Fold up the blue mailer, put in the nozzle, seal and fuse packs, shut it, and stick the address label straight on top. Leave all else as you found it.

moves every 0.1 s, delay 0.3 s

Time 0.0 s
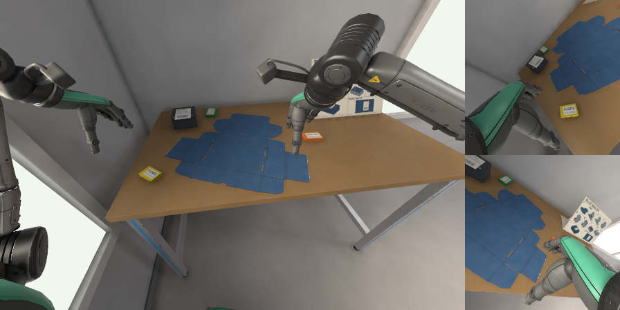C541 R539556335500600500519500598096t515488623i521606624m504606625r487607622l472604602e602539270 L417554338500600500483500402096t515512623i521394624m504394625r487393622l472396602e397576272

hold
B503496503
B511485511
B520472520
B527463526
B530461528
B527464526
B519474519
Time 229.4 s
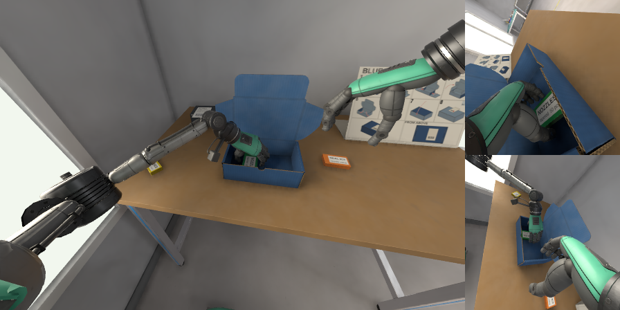C541 R560544320500600500430500571070t515504624i521590625m504590626r488590622l473591608e620537245 L513598358507594534402500519071t514496625i521411626m504410625r488410622l473410609e422565298

L500458499
L500446500
L499449499
L490454496
L479459492
L468465489
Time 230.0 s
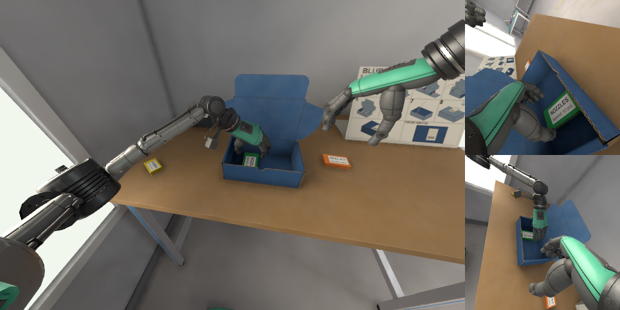C541 R560544320500600500430500571070t515504624i521589625m504590626r488590622l473591608e620537245 L513584358507594534402500519070t515496625i521411626m504410625r488410622l473408608e423560300

L465471487
L476482491
hold
L499500500499500501500
hold
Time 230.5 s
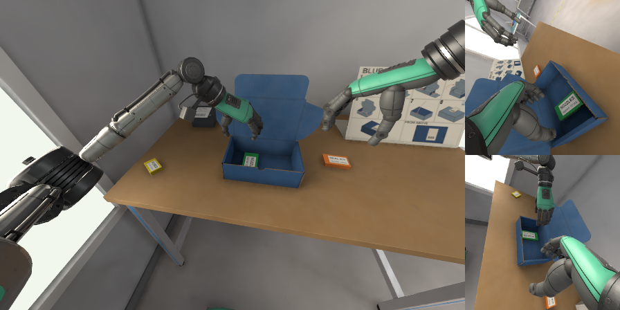C541 R560544320500600500430500571070t515504624i521590625m504590626r488590622l473591608e621537245 L502564354507594534402500519070t515496625i521411626m504410625r488410622l473408608e415553299

L500500500
R501500501500501500500t500498500i500501500m500501500r500501500l500502500 L497499500500499500500t500498500i500502500m500503500r500502500l500503501
R509504510500508500500 L479499501498493499500i500501500m500501500r500503500e484496492
R518509520500515500500 L460499503495486499500t500491500i500504500m500502500
R522512525500519500500 L449499504493482498500t499500500i500499500
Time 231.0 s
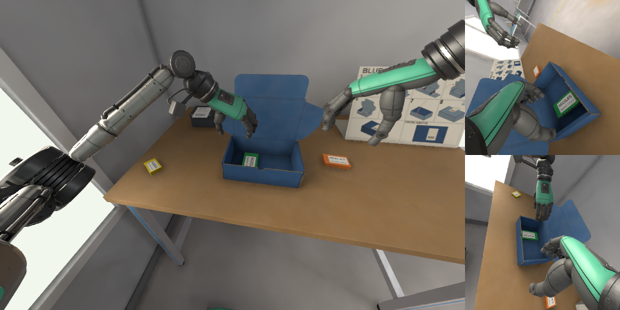C541 R560544320500600500430500571070t515504624i521589625m504590626r488590622l473591608e620537245 L499562353506594533402500519070t515496625i521411626m504410625r488410622l473408608e414553299

R523512525500520500500 L448500505493482498500t500493500i500504500m500503500
R523511525501520500500 L448499505493482498500t500502500i500501500m500502500
R523512525501520499500 L449499505493483499500
R523512526500520499500 L448499504493483499500
R523512526500520500500 L448498505493482499500
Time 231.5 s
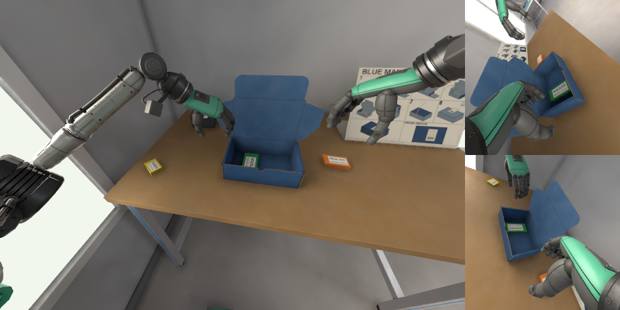C541 R569548329500600499449500586073t515502624i521590625m504590626r488591622l473591609e621538245 L480563354502596527400503496063t515491625i521412626m504413625r488413622l473411609e401552291

R523512526501520500500 L448499505493482499500
R523512526501521499500 L448499505493482498500e480487478
R523512526500520499500 L448499505493482498500
R523512525500520499500 L447499505493482499500
R523512525501520500500 L448499505493482499500
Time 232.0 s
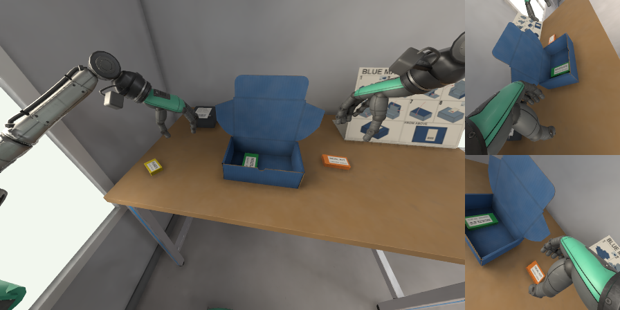C541 R581554342499600500482500598073t515502624i521590625m504590626r488591622l473591609e619539248 L454562356499599515406504465063t515492625i521414626m504414625r488413622l473411609e388548280

R522514525501519500500 L450502504494483499500
R517524519500515500500e494503509 L463515503495488499500
R510537511500509499500e498508502 L477531501497493499500
R505548504501504499500e502515495 L491546500498497500500
R501551501e502517493 L497549499
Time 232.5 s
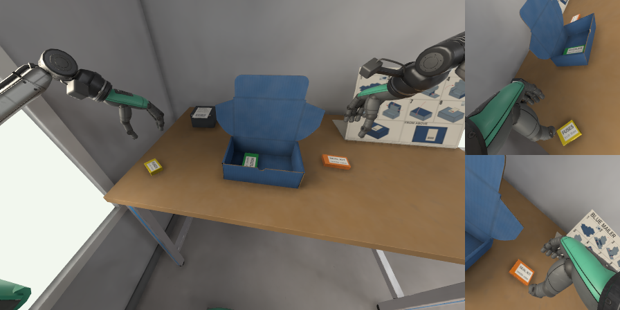C541 R593561355499600500517500598073t515502624i521590625m504590626r488591622l473591609e615540255 L427562358499600503422501437063t515492625i521414626m504414625r488413622l473411609e381543270

R500535499 L500534499
hold
hold
hold
hold
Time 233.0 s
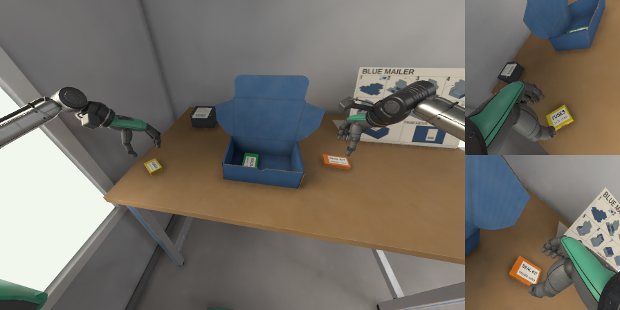C541 R596582358500600500525500597073t515502624i521590625m504590626r488591622l473591609e615546254 L421581358500600499426499432063t515492625i521414626m504414625r488413622l473411609e378543264

L501500500
R500508500 L500508501
R501521501 L499521502
R501531501500499500500 L499531502500501500500
R501532501 L499532501
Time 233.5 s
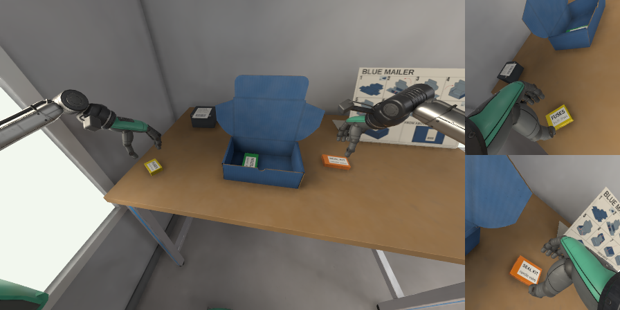C541 R596582358500600501525499597073t515502624i521590625m504590626r488591622l473591609e615546254 L421582358500600500426500432063t515492625i521414626m504414625r488413622l473411609e378543264

R501528500 L499527501
R501523499 L499523500
R500516499 L500516500
L500508499
hold
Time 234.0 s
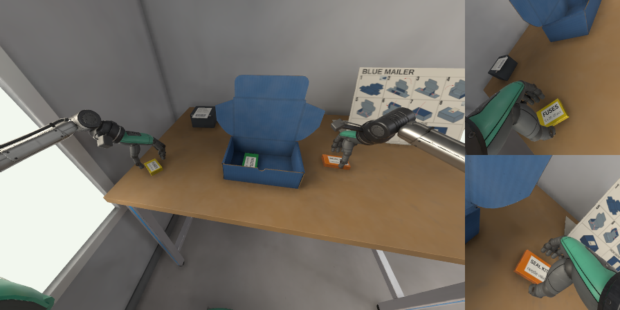C541 R596596359500600500525500597073t515502624i521590625m504590626r488591622l473591609e614551253 L420596359499600500426499433063t515492625i521414626m504414625r488413622l473411609e379546264

hold
hold
Rt500506500i500494500m500495500r500495500l499494501 L500499500t500496500i500505500m500506500r500505500l500505500
Rt500511500i500488500m500489500r500490500l499489501 Lt500490500i500511500m500511500r500511500l500511500
Rt500512500i500488500m500488500r500489500l499489500 Lt500489500i500511500m500512500r500512500l500511500
Rt500511500i500488500m500488500r500488500 Lt500489500i500512500m500512500r500512500l499510500
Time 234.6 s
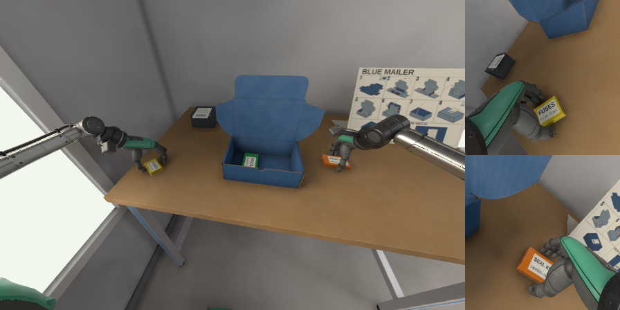C541 R596599359500600501525499597073t515502624i521590625m504590626r488591622l473591609e614553253 L420599359499600500426499433063t515492625i521414626m504414625r488413622l473411609e379547265

Rt500509500i500499500m500495500r500495500l500500499 Lt500490500i500506500m500505500r500505500l499504500
Rt501503500i500499500m500500499r500495500l500498500 Lt500501500i500501500m500501500r500506500l500505500
Rt501511499i500496499m500499499r500499499 Lt500492498i500503499m501501499r500501499l500504500
Rt501518497i500490498m501496498r500498499 Lt501484496i500507498m501503498r500503499
Rt500520497i500490499m501495499r500497499 Lt501478495i500510498m500505498
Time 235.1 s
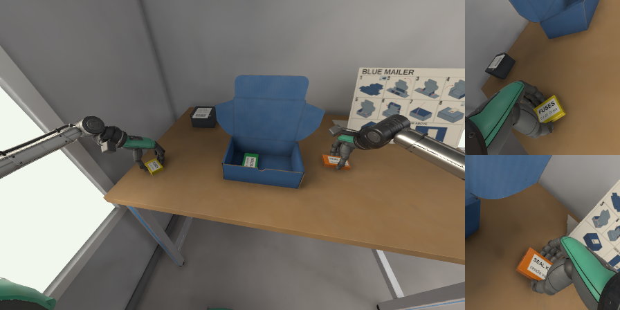C541 R596599359500600501525499597051t515512625i521579626m504578626r488578622l472579609e614553253 L420599359499600500426499433041t515483625i521427626m503427626r488427622l472426609e379547265

Rt500521497i500488499m500493499r500498500l500498500 Lt500480496
Ri500487499m500493499l500497500 Lt500480496i500512498m500507499l500502500
hold
Rr500497500
hold
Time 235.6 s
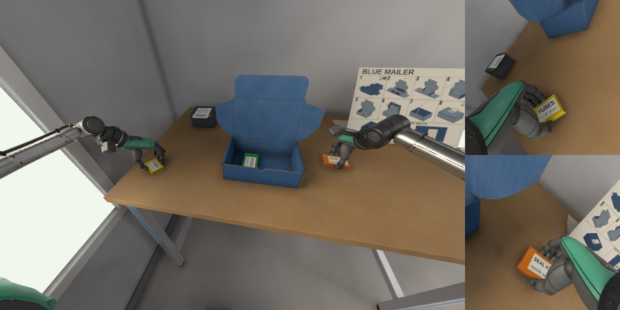C541 R596599359500600501525499597050t516514624i521579625m504579625r488578622l472576609e614553253 L420599359499600500426499433040t516481624i521426625m504427625r487427622l472429610e379547265

hold
R501478500 L500478500
R501456499 L500456499
R501443499e503479503 L500443499
R499447496499498500500 L503447497500501500500
R489456487499492500500t499521496i500488498 L518457492500505500500
R478469476500486500500 L534469485500509500500
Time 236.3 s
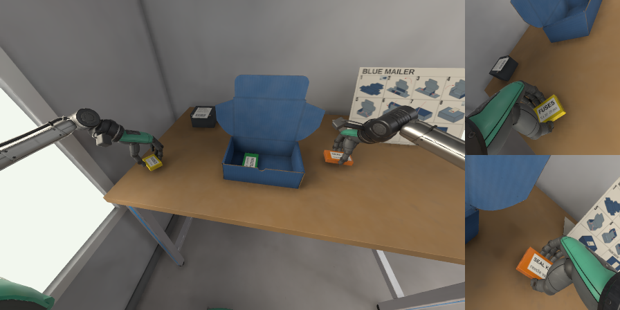C541 R597591359500600501525499597049t516514625i521578626m504578625r487578622l473574609e615550253 L420591359500600500426500433040t516482624i521427626m504427626r487427622l472431610e379545264

R472476469500482500500 L544476480500510500500e503499507
R471476468500481500500 L546476479500510500500e505500510
R470475468499480500500 L545476479500511500500t499479495e508501515
R470476468499480501500 L544476480499511500500
R470477468499480501500 L544477480499511499500
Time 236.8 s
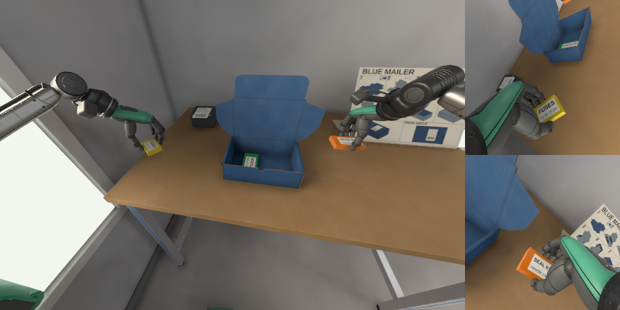C541 R589571350500600501508499600049t515513624i521578626m504578625r487578622l473574609e618543249 L432571354499600500419500441040t516482624i521427626m504427626r487427622l472431610e380543267

R470477468500480501500 L545476480500511499500
R470477468500481500500 L545476480500510500500
R470476468499481500500e503491495 L545476480500510500500
R470476468499480501500 L545477480500511500500
R471478470499481501500 L542479481500510500500
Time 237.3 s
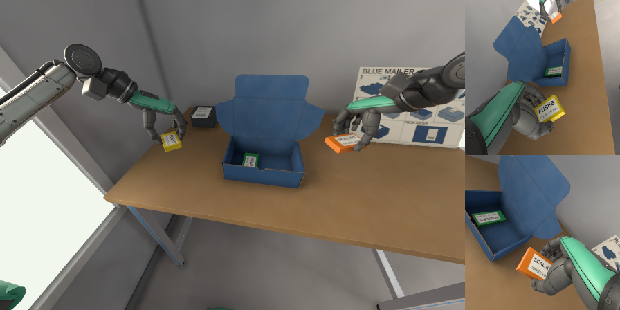C541 R574559334500600501474499596049t514513624i521578626m504578625r487578622l473574609e621540243 L455559343500600500410500457040t515482624i521427626m504427626r487427622l472431610e385545276

R481486480499488501500 L527486487499506500500
R492494492 L510494495
L500499500500500499500
hold
R500500500500500500500
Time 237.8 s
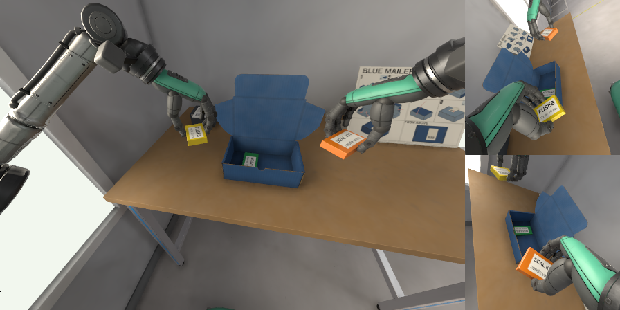C541 R560548319500600500446500584049t514513624i521578626m504578625r487578622l473574609e622537242 L476548334499600500404499472040t515482624i521427626m504427626r487427622l472431610e396545289

R500500501500499500500
R494504506500493500500
R488508512500486500500
R484510515500481500500t501521496i499489498m500494499r501497499 L500500500
R484510515500481500500
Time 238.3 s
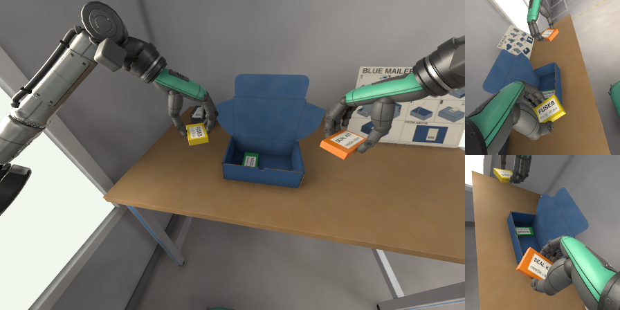C541 R560548319500600500445500584049t514513624i521578626m504578625r487578622l473574609e622537242 L476548334500600500404500472040t515482624i521427626m504427626r487427622l472431610e396545289

R484510515501481501500
R485510515501481501500
R485510515500481500500
R485510515500482500500
R484510515500482500500
